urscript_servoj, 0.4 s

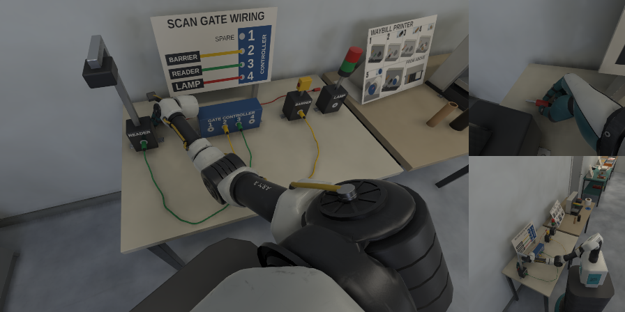R joints 44 4 53 23 -46 29, 722 -195 14, 26 58 -77, 91 -42 0, 3, tips 16 33 125, 16 59 126, 6 43 72, -10 40 64, -21 39 58. Torso joints 322. Base. Head -40 52. Camera 75 -51 612, 43 -40 -81, -64 -77 3
servoj([0.7761, 0.0649, 0.9262, 0.3979, -0.7953, 0.4989])
rq_move(247)
set_thumb([0.016, 0.033, 0.125])
set_index([0.016, 0.059, 0.126])
set_middle([0.006, 0.043, 0.072])
set_ring([-0.010, 0.040, 0.064])
set_little([-0.021, 0.039, 0.058])
set_torso([0.322])
set_base([0.000, 0.000, 0.0000])
set_head([-0.6961, 0.9016])

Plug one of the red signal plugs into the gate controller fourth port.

servoj([0.7767, 0.0646, 0.9236, 0.3979, -0.7928, 0.4976])
rq_move(255)
set_thumb([0.016, 0.044, 0.121])
set_index([0.017, 0.048, 0.123])
set_middle([0.006, 0.043, 0.067])
set_ring([-0.010, 0.040, 0.059])
set_little([-0.020, 0.040, 0.055])
set_head([-0.6950, 0.9018])
